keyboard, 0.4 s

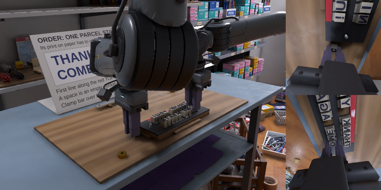R 152 326 779, 5 99 10, -68 -5 73, 15. L -40 348 662, 0 100 0, 58 0 -81, 15. Base. Camera 1177, -1 34 94, 100 3 0

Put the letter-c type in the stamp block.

R> f1 s4 k1 x15 L> a1 x15
